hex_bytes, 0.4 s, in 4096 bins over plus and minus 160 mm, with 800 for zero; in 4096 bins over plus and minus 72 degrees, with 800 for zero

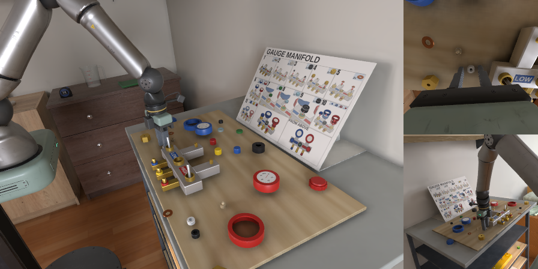R -176 413 745, 0 100 0, 57 0 -82, 33. Camera 439, -5 46 88, 99 11 0

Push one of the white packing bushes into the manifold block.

801803802800800800E87
